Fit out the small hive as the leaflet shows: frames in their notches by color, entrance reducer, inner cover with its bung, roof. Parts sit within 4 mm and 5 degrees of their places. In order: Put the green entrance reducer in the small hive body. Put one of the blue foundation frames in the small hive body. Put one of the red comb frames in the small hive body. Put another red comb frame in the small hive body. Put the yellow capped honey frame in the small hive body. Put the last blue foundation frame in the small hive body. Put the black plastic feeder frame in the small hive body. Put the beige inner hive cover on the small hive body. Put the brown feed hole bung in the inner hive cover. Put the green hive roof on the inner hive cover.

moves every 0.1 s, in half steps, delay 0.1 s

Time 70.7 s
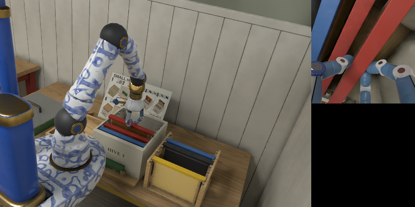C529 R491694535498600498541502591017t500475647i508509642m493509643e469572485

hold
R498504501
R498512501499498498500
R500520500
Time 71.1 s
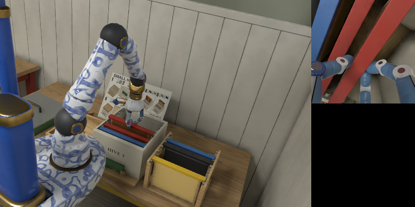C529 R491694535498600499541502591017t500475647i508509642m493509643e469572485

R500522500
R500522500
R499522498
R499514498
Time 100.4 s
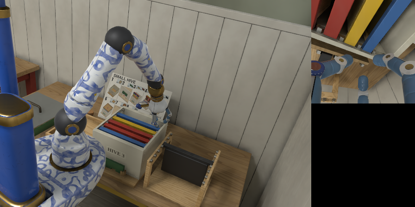C529 R529685530523595519537473589037t500473647i523513646m477513647e476572472

R579504440491502506500
R583506438486500514500
R586508440485500517500
R586510440482502520500
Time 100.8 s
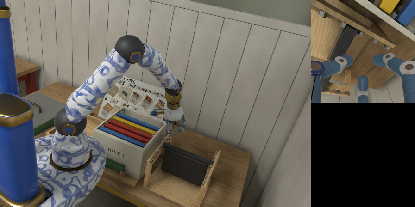C529 R547687517515598511539484591037t500473647i523513646m477513647e488578467

R582512441483502522500
R565520452488500518500
R545530467492500512500
R523536482493500505500
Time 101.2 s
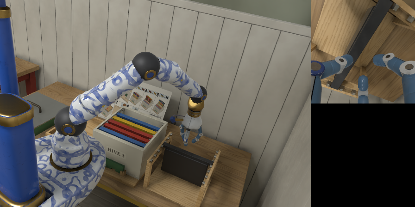C529 R561691507500600501541499591037t500473647i523513646m477513647e501590466

R509536494
R500522500
hold
hold
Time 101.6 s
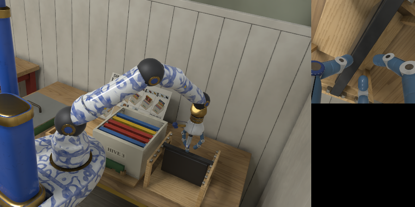C529 R562696506500600500541500591037t500473647i523513646m477513647e503593467

R500500500
hold
hold
R500510500
R499522498501502502500
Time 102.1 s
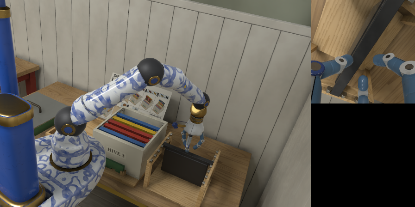C529 R562697506500600500541500591037t500473647i523513646m477513647e503593467

R499532498
R499534498
R500526500
R500514500
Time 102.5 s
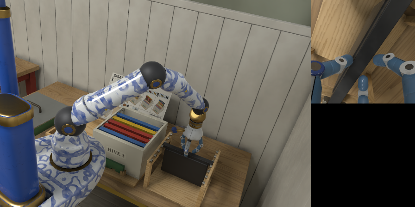C529 R561704505499600500542500591037t500473647i523513646m477513647e506596468

R500506500
hold
hold
Rt500503500i498499500m503498500
Rt500505500i496498500m505497500
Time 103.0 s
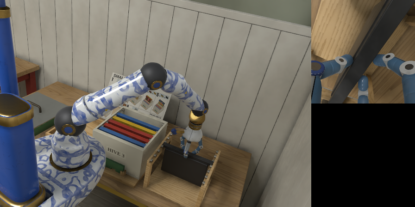C529 R561704505499600500542500591037t500473647i523513646m478513647e506597468

Rt500501500i496498500
Rt500499500i496498500m505497500
Rt500504499i497498499m504497498
Rt500511496i492494496m509494495
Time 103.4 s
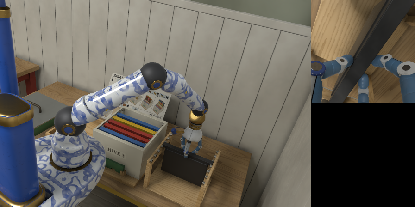C529 R562704505499600500541500591031t500474647i519512647m482511647e506597468

Rt500516494i485491492m515490491
Rt500516493i485490491m515489491
Rt500516493i488490493m512489493
Rt500517493i494491496m507490495
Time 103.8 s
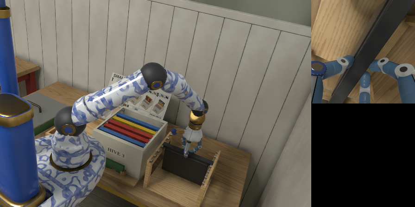C529 R562705505499600500542500591020t500476647i511510643m490510643e506597468

Ri496491497m505490496
Rt500516493m505489496
hold
R498498501i496489496m505488495
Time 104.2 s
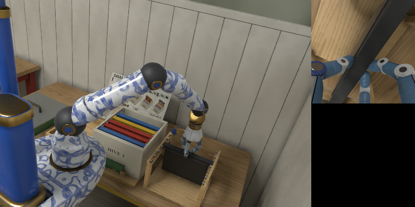C529 R562704505499600500542500591020t500476647i511510643m489510644e506597468

R498490501
R500478500t500517493i497489497m504488496
R500466500
R500454500
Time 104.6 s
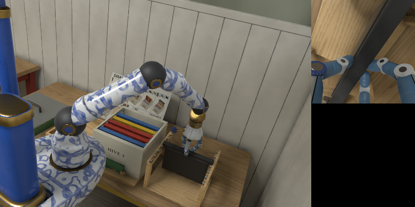C529 R561700505499600500542500591020t500475647i512509644m489510644e505595468

R500430500i498489496m503488496e481472484
R499412498
R501402497t500518492m502487496
R501396502
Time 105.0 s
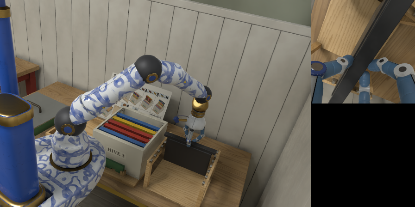C529 R561683505500600500542500591020t500475647i512509644m489509644e499588465

R500394500i499489497m501487496
R500396500500500500500
R494408507
R483422518i501489498m501488497
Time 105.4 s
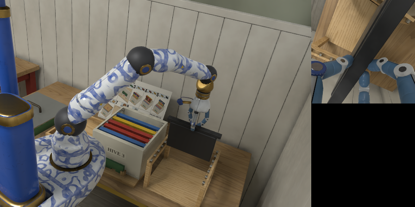C529 R561661506500600500542500591020t500475647i512509644m489509644e493582465

R469444530
R453466545
R439484562499498503500
R432496571
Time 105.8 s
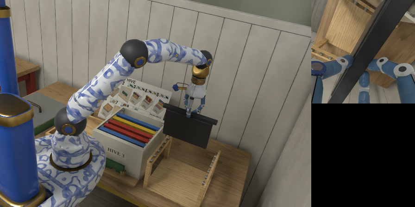C529 R551652515500600500541500591020t500475647i512509644m489509644e487577468

R426502573498500501500t500519491
R425502571498500501500
R426500573e484496524
R426500573499500503500
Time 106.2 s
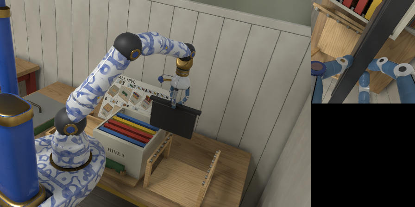C529 R535653531500600499541501591020t500475647i512509644m489509644e481575474

R425502571
R426502573499500503500
R424500574
R426500573498500501500
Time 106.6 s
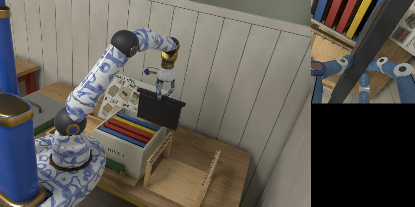C529 R518654547499600497541503591020t500475647i512509644m489509644e478575481

R430502567
R437502562499498503500
R454500547
R472500526
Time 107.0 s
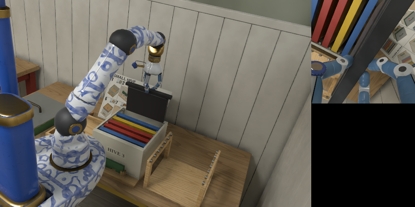C529 R505654560498600496540505591020t500475647i512509644m489509644e476578489

R487498512
hold
hold
hold
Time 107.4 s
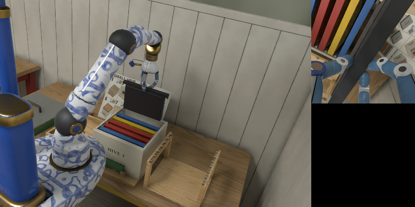C529 R504654562498600496540505591020t500475647i512509644m489509644e476578490

R497508497504502499500
R496518495506504498500
R496526495
R499536498502500499500
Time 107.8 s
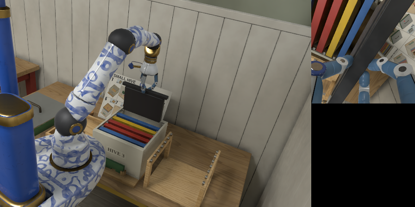C529 R503657561499600499542502591020t500475647i512509644m489509644e475577489

R500554500e516510502
R499566498
R500578500
R498584501
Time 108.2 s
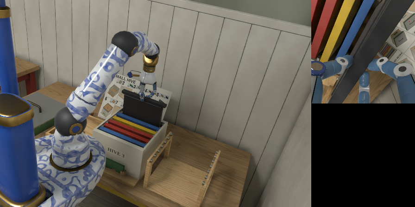C529 R503673561499600499542502591020t500475647i512509644m489509644e479580491

R500588500
R499582498
R500562500
R500538500
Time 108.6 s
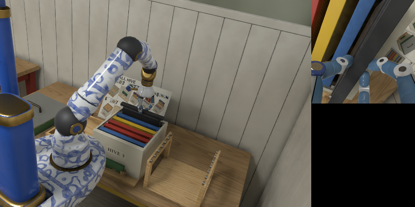C529 R503690561499600499542502591020t500475647i512509644m489509644e483586496

R499518498
hold
hold
hold
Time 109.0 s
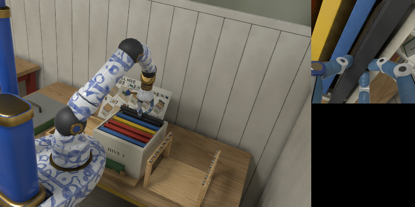C529 R503693561499600499542501591020t500475647i512509644m489509644e483587497

R501504502504500500500
R501510502507500501500
R500514500504500500500
R500514500
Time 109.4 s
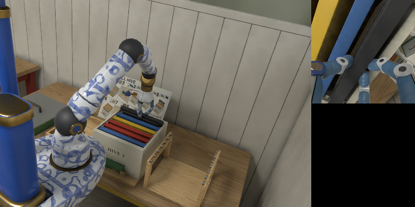C529 R503695562499600502542499591020t500475647i512509644m489509644e484587496

R500516500
R500514500
R500508500
hold
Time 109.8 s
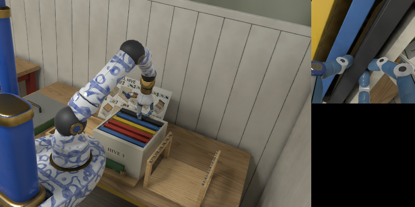C529 R503698562499600502542499591020t500475647i512509644m489509644e485588497

hold
Rt500515494i498495498m503495498
Rt500505498i500497499m500497499
Rt500499500i501500500m499500500
R500500500t500498500i502500500m498500500
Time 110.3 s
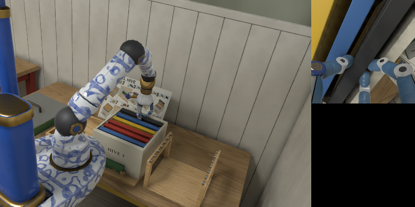C529 R503698562499600502542499591022t500473647i512510644m489510644e485588497

Rt500499500i502501500m498501500
Rt500498499i503501500m497501500
Rt500497500i504502501m495502501
Rt500496500i505502501
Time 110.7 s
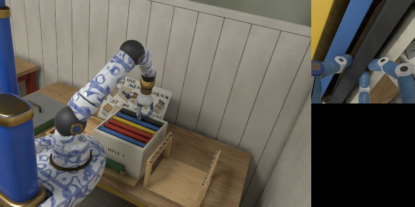C529 R503698562499600502542499591024t500472646i514510644m488510644e485588497

Rm494503501
Rt500496500i504502501
Rt500495501i504502501m495503502
R499498498m495503502
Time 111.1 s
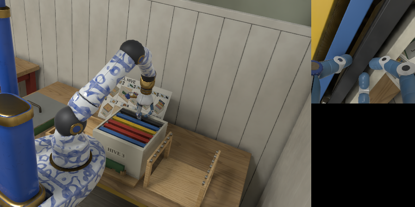C529 R503698562499600502542498591027t500472646i516510644m486510643e485588497

R499496496
R499494496t500494502i502502501m496503502
R499490496i500501501
R499484496i498500500
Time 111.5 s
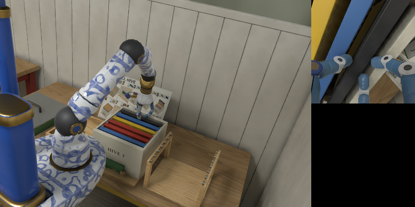C529 R503697561499600502542498591033t500471646i519512645m482513646e484587496

R499478496t500491501i503502500m496502500
R501474497i505502500m494502500
R502472499t500501499i506502501
R501482502t500506499i505501501m496501500
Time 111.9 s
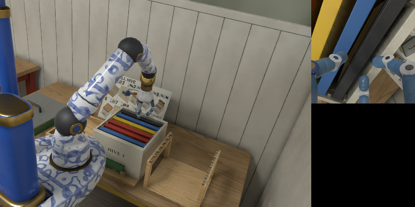C529 R503691561499600502542498591044t500463647i522514645m477515646e483585494

Rt500507499i503501501m498500500
Rm498500501
Rt500502500
hold
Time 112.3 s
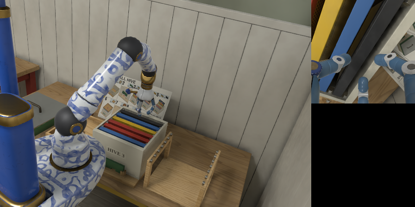C529 R503691561499600502542499591043t500470646i525515646m474515647e483585494

hold
hold
hold
hold
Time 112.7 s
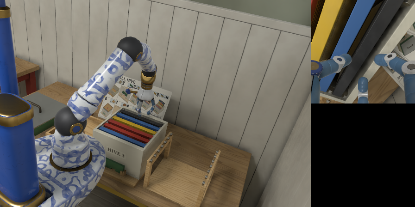C529 R503691561499600502542499591043t500470647i525515646m474515647e483585494

hold
hold
R497482499502500499500t500502500i499499500m503499499
R493466499504500499500t500505499i495497499m507496498
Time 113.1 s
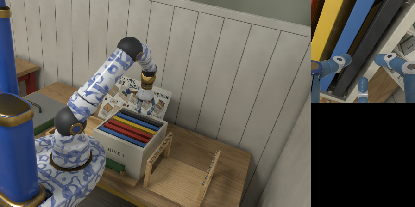C529 R503689561499600503542498591043t500470647i525515646m474515647e482584494

R476462495509500496500t500501500i500500501m501500500
R455470490513500495500t500499500
R427482484518500491500
R404494481523500488500
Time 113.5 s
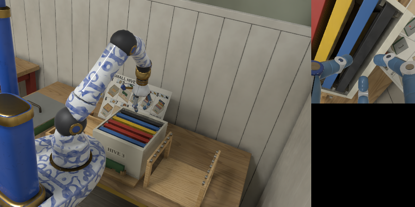C529 R496683560503599510542490590040t500472646i524514647m476514646e477578489

R392500479524500490500m499500500
R394502478521500494500
R402504481514498498500
R409506483505498502500
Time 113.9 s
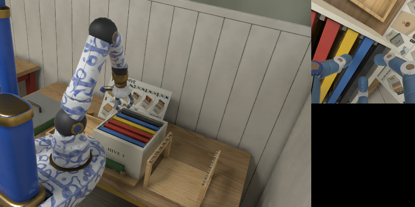C529 R471684555510596528540471587042t500471646i525515647m475514647e457567480

R407510484497500503500
R401514484491500504500e475498508
R400528482489498504500
R407544484490500502500
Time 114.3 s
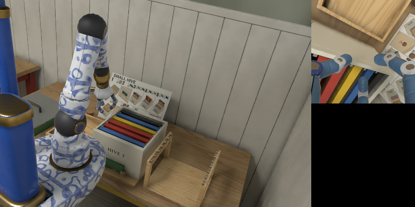C529 R450687551508597524540475588042t500471646i525515647m475514647e450566482

R422566488494500500500
R440586490496500500500
R464596491499500498500
R478598494
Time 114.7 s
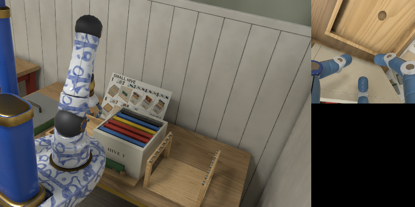C529 R437705549509597521540477589042t500471646i525515647m475514647e442573498

R487584494504500499500
R495564493
R499552496503500497500e357556525
R503548501505500496500e368566521
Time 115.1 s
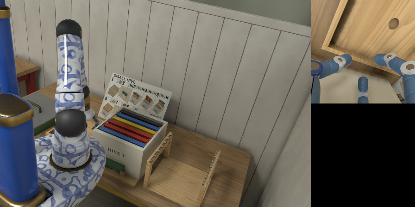C529 R435721548510597522540476588042t500471646i525515647m475514647e416584509

R501544504e401564516
R503536503506500498500e432554513
R501520504e464532506
R501506502
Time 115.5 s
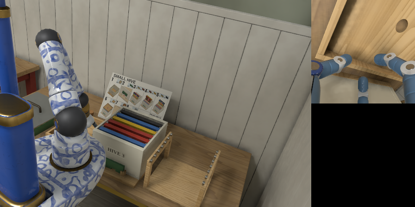C529 R435728548511596525540473588042t500471646i525515647m475514647e401595512

hold
hold
hold
B498504500
B495512500
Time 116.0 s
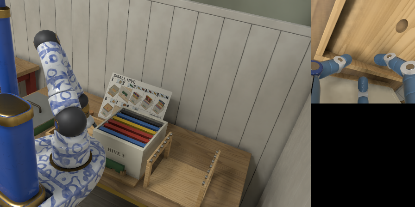C529 R435728548511596525540472588042t500471646i525515647m475514647e401595512

B491520500
B489525500
B487529501
B486532501
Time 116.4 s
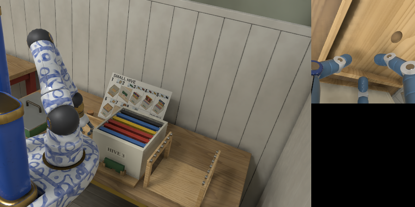C529 R425728550511596525539472588042t500471646i525515647m475514647e388595514

B487532500
B488529500
B489525500
B491519501
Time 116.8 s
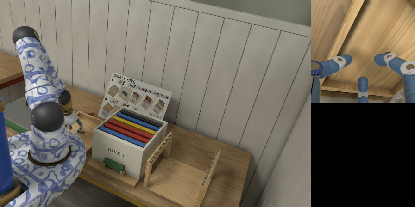C529 R412728552511596525539472588042t500471646i525515647m475514647e378595516

B495512501
hold
hold
hold
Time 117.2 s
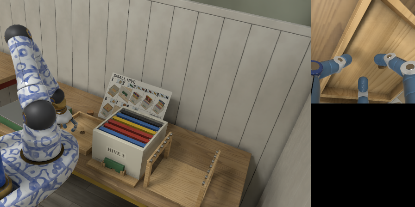C529 R406728553511596525539472588042t500471646i525515647m475514647e371595517

hold
hold
hold
R501502491
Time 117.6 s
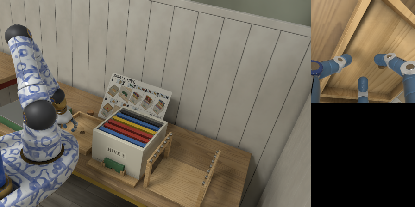C529 R406728553511596525539472588042t500471646i525515647m475514647e371595517

R501506480
R502508467
R503510458
R504510462
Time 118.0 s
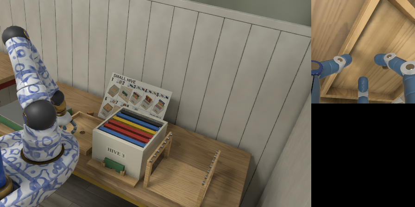C529 R406730548511596525539472588042t500471646i525515647m475514647e366598515

R503506475
R502502488
hold
hold
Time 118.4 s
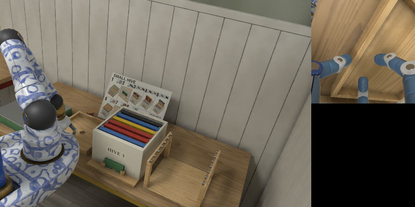C529 R407731543511596525539472588042t500471646i525515647m475514647e363600514

R500500500
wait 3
R498500501
hold
R500500500
hold
hold
R503512503
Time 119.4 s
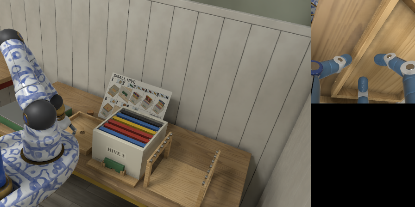C529 R407731543511596525539472588042t500471646i525515647m475514647e363600514

R507524506e487534516
R509528505
R506528504
R503530501
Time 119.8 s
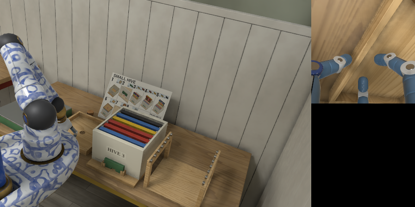C529 R408737544511596525539473588042t500471646i525515647m475514647e361607518

R502532499
R502530499
R500524500
R499514498
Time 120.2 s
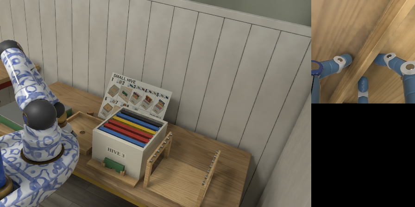C529 R408743544511596525539472588042t500471646i525515647m475514647e359613520

Rt500501501i497498500m502499500
Rt500502501i495497499m504498500
hold
Rt500502501i495497499m504498500
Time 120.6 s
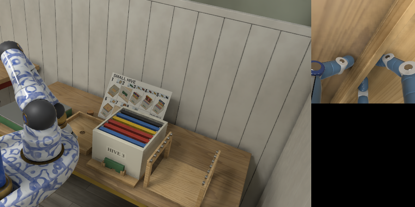C529 R408744544511596525539473588034t500476645i522513647m477513647e359615521

Rt500502501i496498500m504497500
Ri496498500m504497500
Rt500502501i497498500m504497500
Rt500503501i496498500m505497500
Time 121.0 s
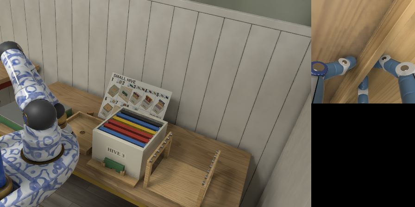C529 R408744544511596525539472588026t500479646i517510646m480512647e359615521

Rt500503501i496498501
Rt500504500i496498500m505497499
Rt500499500i496497500m506497499
Ri496496500m505497500
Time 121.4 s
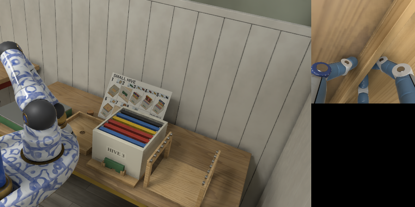C529 R408743544511596525539472588020t500481647i513509647m484510647e359615521

R501504502i496496500m504497500
Ri496496500m504497500e496508500
Ri495496500m505497500
Ri494496499m505497500
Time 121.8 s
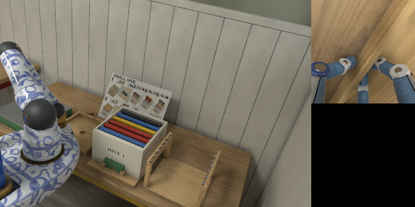C529 R408743544511596526539472588016t500479647i511508648m488507647e358615520

Rm505497500
Ri493495498m506496499
Ri494495499m506496499
Ri497497499m504496499
